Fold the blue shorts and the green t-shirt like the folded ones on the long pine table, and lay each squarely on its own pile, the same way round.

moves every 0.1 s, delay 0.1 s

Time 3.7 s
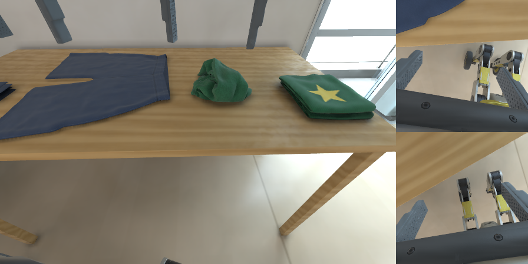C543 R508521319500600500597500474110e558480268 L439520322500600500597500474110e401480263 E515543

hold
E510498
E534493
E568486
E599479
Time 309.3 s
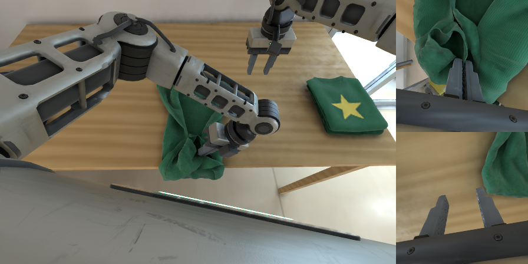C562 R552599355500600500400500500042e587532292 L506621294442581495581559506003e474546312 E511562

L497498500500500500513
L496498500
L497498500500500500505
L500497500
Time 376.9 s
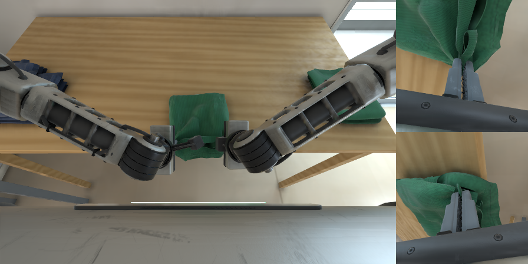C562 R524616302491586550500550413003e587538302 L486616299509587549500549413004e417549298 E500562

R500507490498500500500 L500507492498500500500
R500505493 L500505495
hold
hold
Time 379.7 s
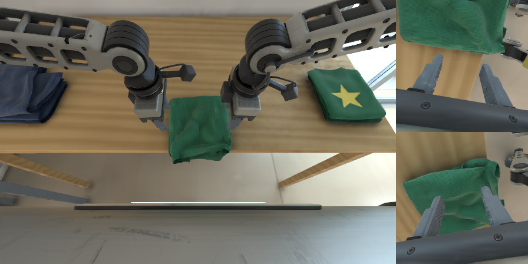C562 R525597314491599506500506400055e597517298 L482597313509599506500506400055e407529296 E500562

R500503546495500500504 L499503547495500500505e515500509
R500507546496500500500 L499507546496500500500e518504510
R500509547496500500503 L499509547496500500500e522508511
R500509547496500500500 L499510547496500501500e525508511
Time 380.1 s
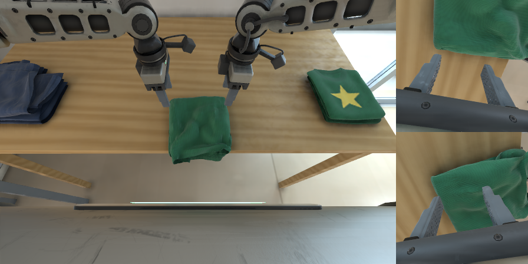C562 R525599334491600498500498400062e591520302 L481599333509600498500498400060e413530300 E500562

R499509544496500500500 L499510544496500501500e528506511
R500506528 L499506528498500500500e520505508
L499502510500500500503
hold
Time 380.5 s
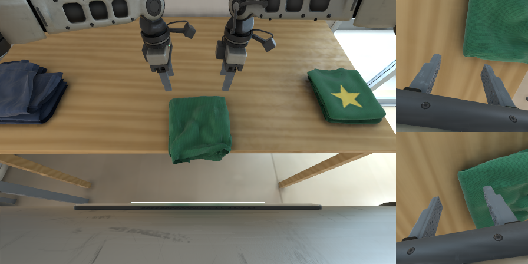C562 R525602348491599492500492400062e581526305 L481602347509599492499492400060e423532304 E500562

hold
hold
R500500501
hold
hold
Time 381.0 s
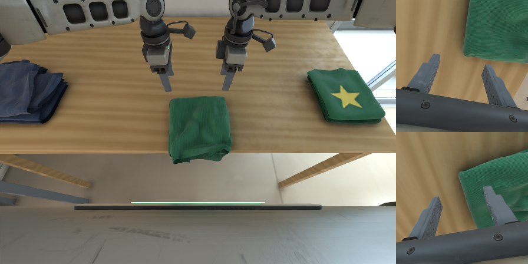C562 R525602348491599493500493400062e581526306 L481602347509599493499493400063e423533304 E500562

hold
R497514497498499500500 L505513495498498500497
R494527493497497500497 L509527489497497500500
R493533492496496500500 L510533488496497500500
R494529493497497500500 L508529491497497500500
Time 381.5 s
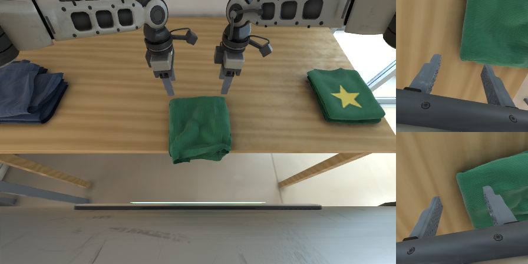C562 R524608347491599490502491400059e579529306 L483607345509599491502491400060e425536305 E500562

R496524495498498500500 L505523494498498500500
R499519498 L502519498499499500500
R500515500 L500515500
R500514500 L500514500
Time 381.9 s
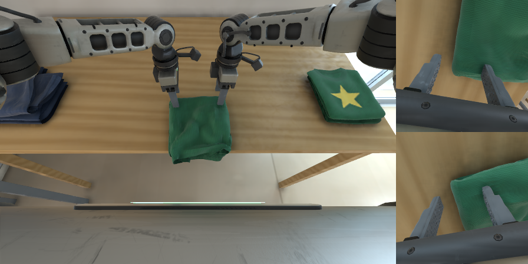C562 R522618345492599487505487401059e575536306 L485618343509599488505487401060e428542304 E500562

R500513500 L500513500
R500512500 L500512500
L500508500
R500503500
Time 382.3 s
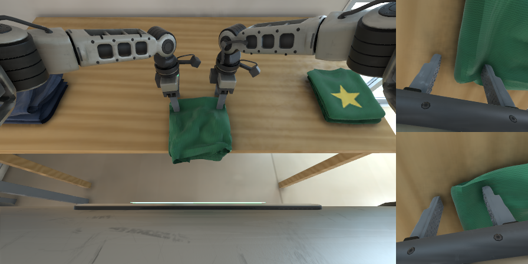C562 R522624345492599487505487401059e574539306 L485624342509599488505487401060e429545304 E500562

hold
hold
hold
R501500499499500500494 L500500499499500500494
R501500498499500500488 L500500497499500500487
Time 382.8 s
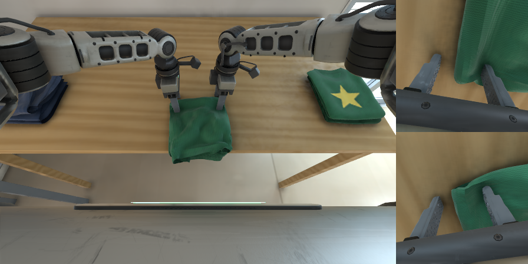C562 R522624345492599487505487401059e573540306 L485624343509599488505487401060e430546304 E500562

R500501497499500500500 L500501496499500500500
R500501496498500500494 L500501496498500500494e499497500
R500501496497500499500 L500500496497500500500
R500501497497500500493 L501500497497500500494
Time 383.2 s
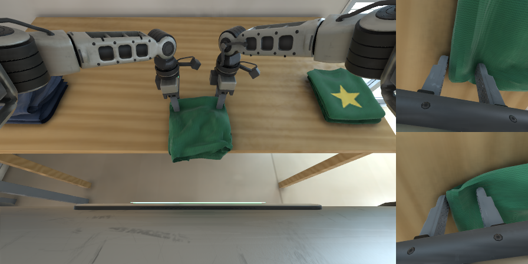C562 R522624344492598485505485401041e574540306 L485624341509599485505485401041e429545304 E500562

R500501496497500500500 L501500497497500499500
R501501496497500500494 L500500496497500499494
R500501496497500500500 L500500496497500500500
R500501496496500500493 L500501496496500500493
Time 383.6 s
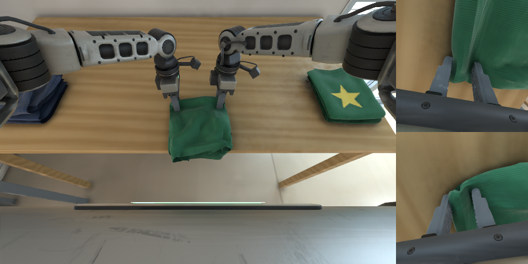C562 R522624342492598480505481402029e573540306 L485624340510598481505481402029e430545304 E500562

R500501496495500499500 L500500496495500500500
R500501496494500499493 L500500496494500500493
R500501496492500500500 L500501496492500500500
R501501496492500500500 L500501496491500500500
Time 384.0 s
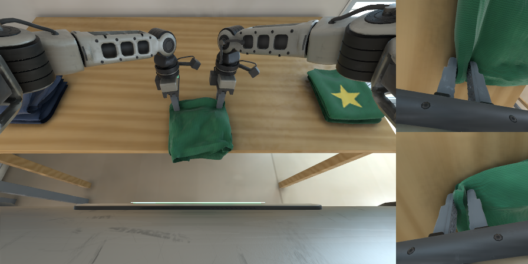C562 R522624341493596474504474404016e571542306 L485624338510596475505474404017e432546304 E500562

R501500497495500500500
hold
L500500500500500500500
R500501500499500499492 L500501500500500500492
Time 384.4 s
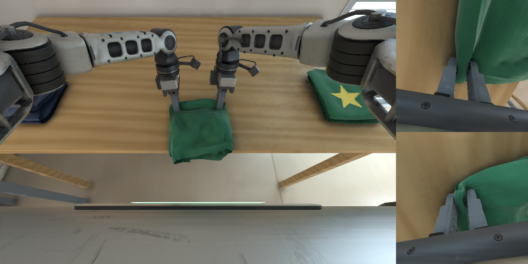C562 R522624340492594466505467406016e568543306 L485624337510594467505466406017e435547305 E500562

R500501500499500499492 L500501500500500500492
R500501500500500500492 L500500500500500500492
R501501500500500500495 L500501500500500500495
R500501500500500500495 L500502501500500500495
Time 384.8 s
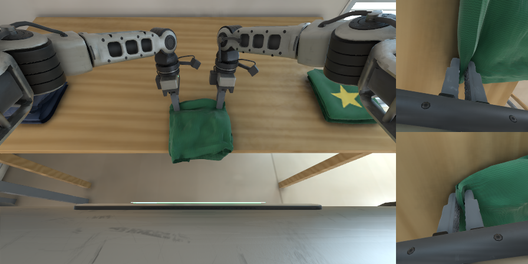C562 R522624340493594466505466406010e567543307 L485623337510594467504466406009e435547305 E500562

hold
hold
hold
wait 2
R501489499501502500500 L499490499501501500500
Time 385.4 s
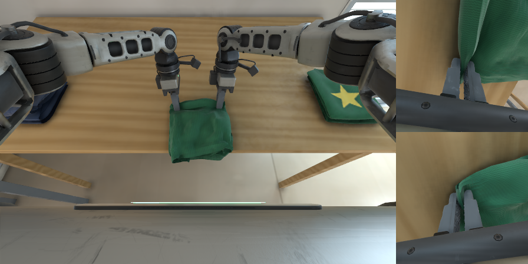C562 R522623340493594466505466406008e567543307 L486623337510594466504466406008e435547305 E500562

R501477498501503500500 L499478499501503500500
R501470498502504500500 L500470498502504500500
R500469497502503500500 L500470497502503500500e489481502
R500469497503502500500 L500470497503502500500e488480501
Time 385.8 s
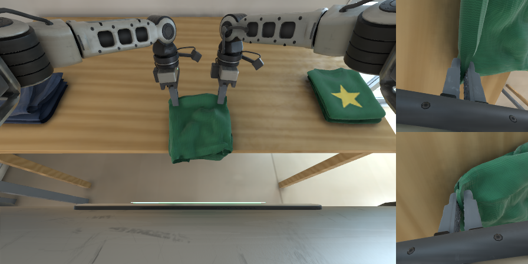C562 R523614339492594468501468405008e572538307 L485614336509594468500468405007e431543305 E500562

R500470496504501500500 L500470498504500500500e487480500
R500471496504500500500e512477499 L500470497504500500500
R500471496504500500500 L499471497504500500500
R500470496504500500500 L500471497504500500500
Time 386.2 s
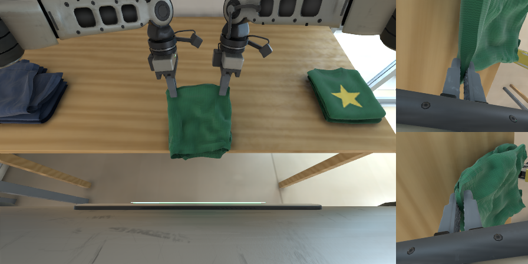C562 R522601337491596474500474404008e579529306 L485601335509596474500474404007e426535305 E500562

R500470495505500500500 L500471496504500500500
R500471495506500500500 L500471496506500500500
R500471495507500500500 L500471496507500500500
R500471495507500500500 L500471496508500500500
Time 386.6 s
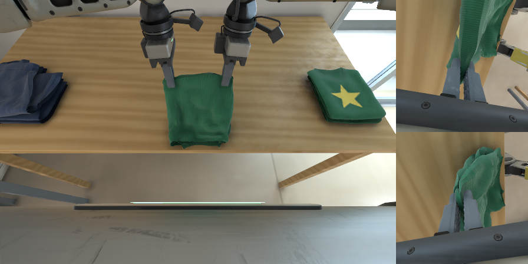C562 R522589335491598482500482402008e584520304 L485589333509598482500482402007e421528304 E500562

R500471494508500500500 L500471495508500500500
R500471494508500500500 L500471495508500500500e491480495
R500471495509500500500 L500471496508500500500
R500471497510500500500 L500471498509500500500
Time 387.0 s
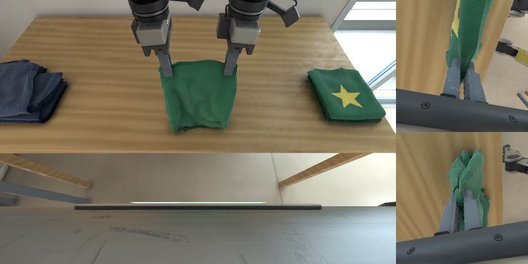C562 R523576332491599494500494400007e589512301 L485576331509599494500494400007e417521302 E500562

R500471498510500500500 L500471500511501500500
R500470500511500500500e507478490 L500470502512500500500
R500470501513500500500 L500469502513500500500
R500470501513500499500 L500469502513500500500
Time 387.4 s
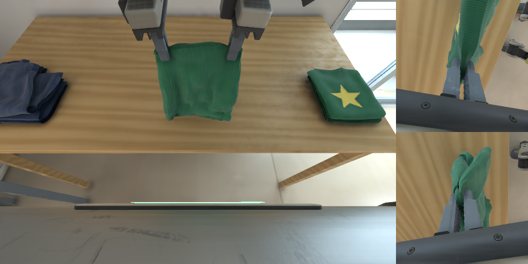C562 R523564332491599510500510401007e593504297 L485564332509599510500510401007e414514300 E500562

R500471501512500500500 L499472502512500500500
R500481501508500500500 L499482502507500500500
L500494501503500500500
L501500501
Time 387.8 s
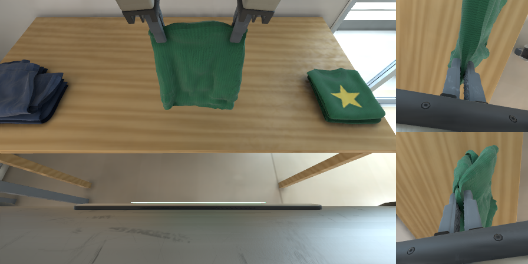C562 R522554332491597524500524403007e595498294 L485554332509597524500524403007e412508298 E500562

hold
hold
hold
hold
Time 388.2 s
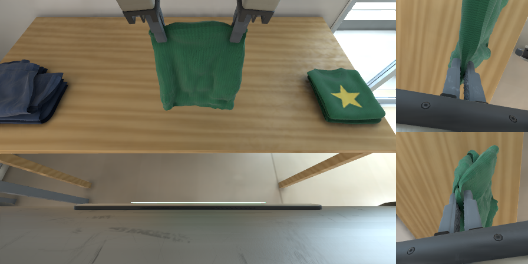C562 R522554332491597524500524403007e595497294 L485554332509597524500524403007e412508297 E500562

hold
hold
hold
hold
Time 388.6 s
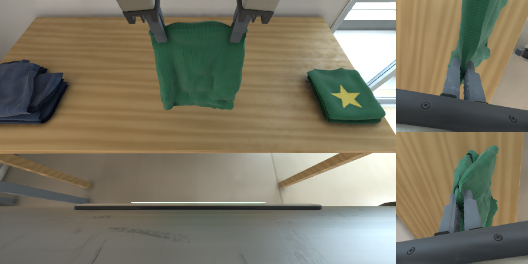C562 R522554332491597524500524403007e595497294 L485554332509597524500524403007e412508297 E500562

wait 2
E498500
E483499
E455496
E421492
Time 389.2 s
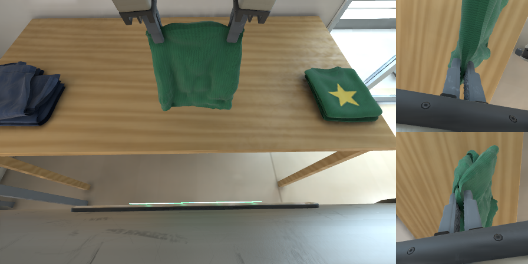C562 R519554333491597524503524403007e593498296 L482554332508597524503524403007e410508294 E498562

E389489
E365486
E351485
E349485
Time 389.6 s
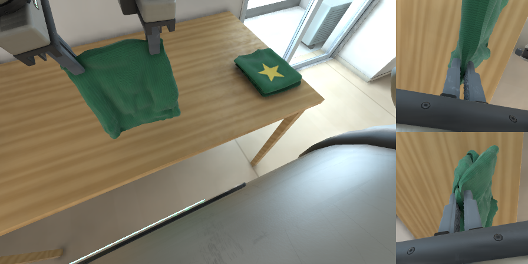C559 R472555328481597517546524415007e554498329 L440555311496597525546524415007e392509245 E471559

E359486
E379488
E410491
E446494
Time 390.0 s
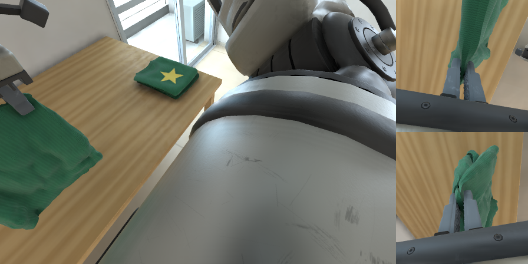C556 R424556294475597504586524455007e492500340 L406556261483597519586524455007e403510180 E438556

hold
hold
hold
hold
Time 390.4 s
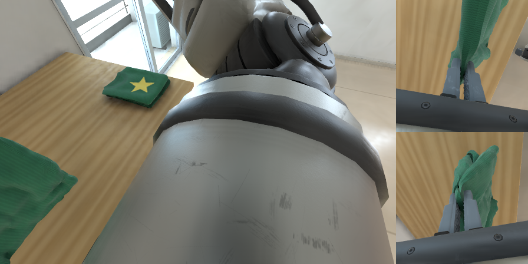C555 R416557282475597500591524466007e477500337 L403557248481597517591524466007e411511167 E430555

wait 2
E501500
E515499
E541497
E575495
E608493
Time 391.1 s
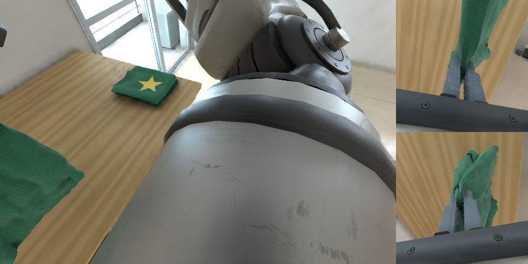C554 R421557290475597502588524458007e487500339 L405557256482597518588524458007e405511175 E435555

E633491
E648489
E652489
E643490
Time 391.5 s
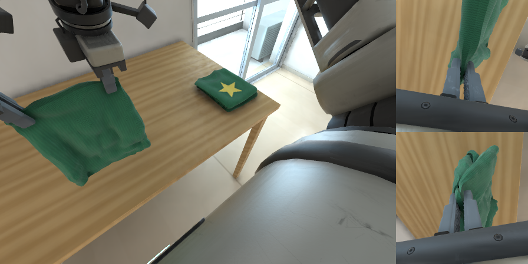C552 R465558324480597515553524418007e547501331 L434558304494597525553524418007e391511235 E467552

E623491
E594493
E558496
hold
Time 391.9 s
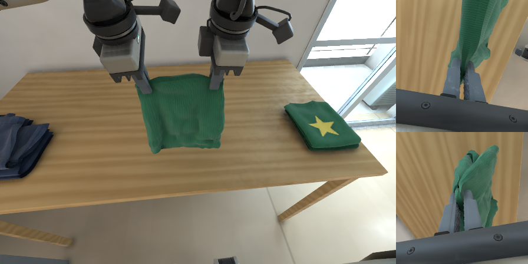C550 R516558330490597523506524403007e591502296 L479558328507597525506524403007e408512289 E496550

hold
hold
hold
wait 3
B501500497
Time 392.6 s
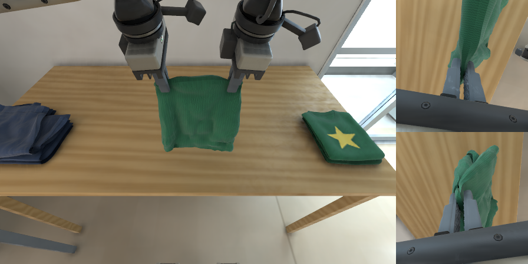C550 R523558329491597524500524403007e595502290 L486558329509597524500524403007e412512295 E500550

B501500491
R501500500 B500500484
B499500477
B500500470
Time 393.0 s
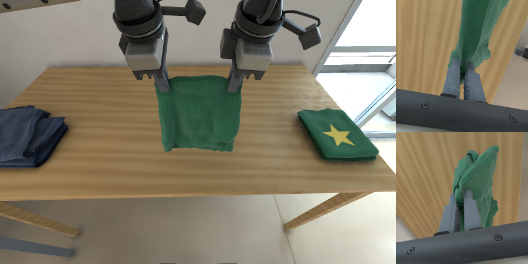C550 R523558329491597524500524403007e594502291 L486559329509597524500524403007e411512294 E500550

B500500464
B500500458
R501500500 L501500500 B500500452
B500500446
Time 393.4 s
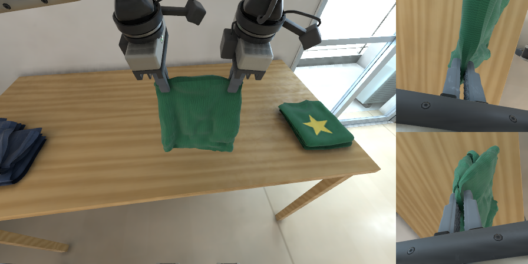C550 R523558329491597524500524403007e594502292 L486559329509597524500524403007e411512293 E500550

R501500500 B500500440
B500500435
L500499500500501500500 B500500431
R500500500500501500500 B500500427
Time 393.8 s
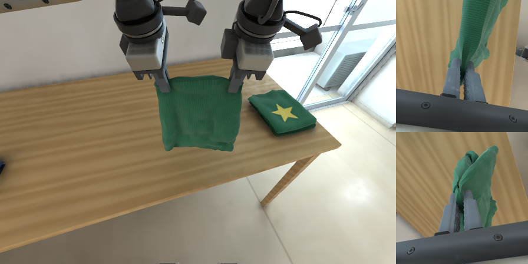C550 R523558329491597524500524403007e593502292 L486559329509597524500524403007e410512292 E500550

B500500424
R501500500 L501500500 B500500421
B500500418
B500500416
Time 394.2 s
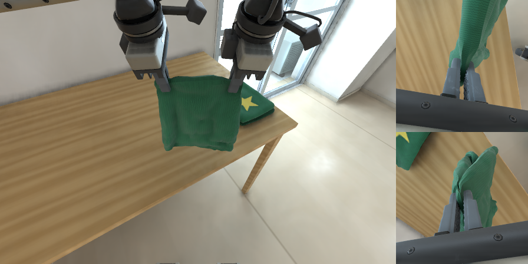C550 R523559329492597524499524403007e593502293 L486558329509597524499524403007e410512292 E500550

B500500415
B500500414
B500500413
B500500414
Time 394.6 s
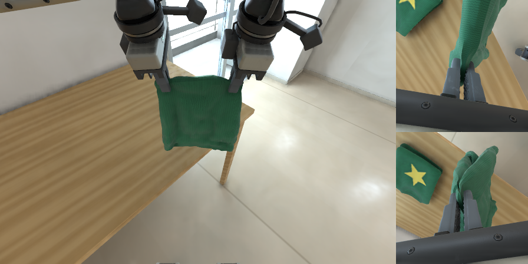C550 R523559329491597524499524403007e593502293 L486558329509597524499524403007e410512292 E500550

B500500415
B500500417
B500500419
B500500421
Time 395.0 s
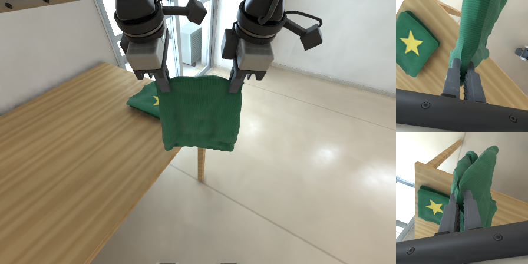C550 R523559329491597524499524403007e593502293 L486558329509597524499524403007e410512292 E500550

B500500424
B500500428
B500500433
B500500437
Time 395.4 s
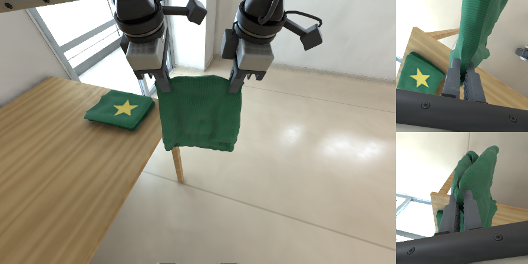C550 R523559329491597524499524403007e593502292 L486558329509597524499524403007e410512292 E500550

B500500442
B500500447
R499500500 L499500499 B500500453
B500500459
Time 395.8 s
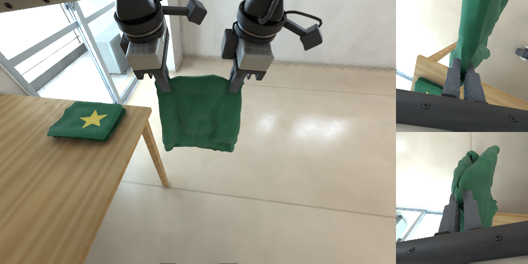C550 R523559329491597524499524403007e594502292 L486558329509597524499524403007e411512293 E500550

L499500500 B500500465
B500500472
B500500479
R499499500 L499500500 B500500486
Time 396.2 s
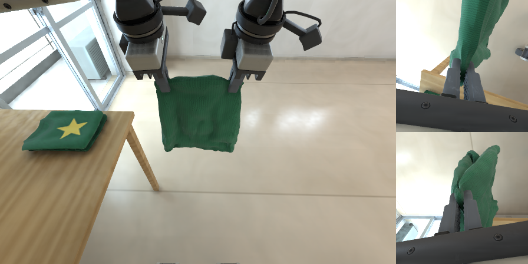C550 R523559329491597524499524403007e594502291 L486558329509597524499524403007e411512294 E500550

B500500493
hold
hold
hold
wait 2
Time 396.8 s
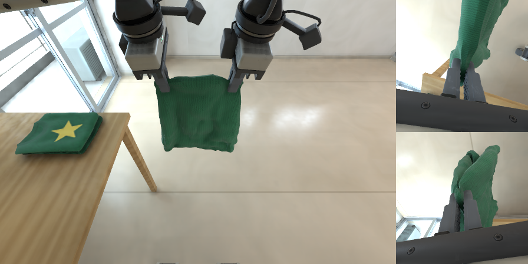C550 R523558329492597524499524403007e595502290 L486558329509597524499524403007e412512295 E500550

hold
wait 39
B502500499
B508500499
B517500500
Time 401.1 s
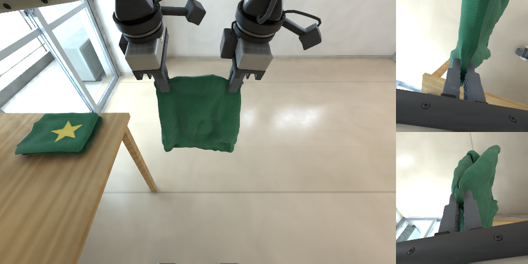C550 R523558329492597524499524403007e595502290 L486558329509597524499524403007e412512294 E500550

B527500501
B537500500
B546500500
B553500500
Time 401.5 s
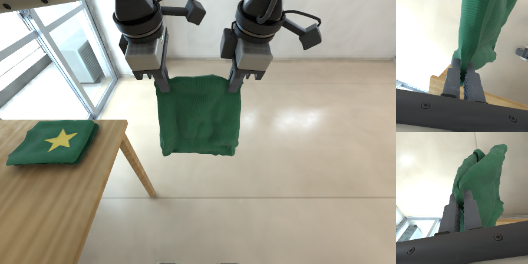C550 R523558329492597524499524403007e595502288 L486558329509597524499524403007e412512292 E500550

B558500500
B563500500
B567500500
B570500500
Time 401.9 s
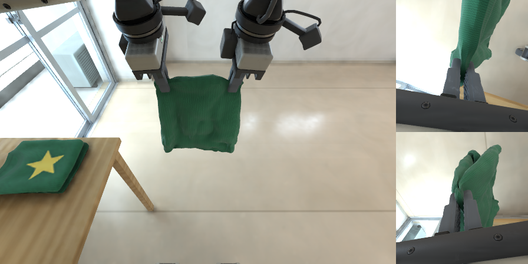C550 R523558329492597524499524403007e595502287 L486558329509597524499524403007e412512291 E500550

B570500500
B569500500
B567500500
B564500500
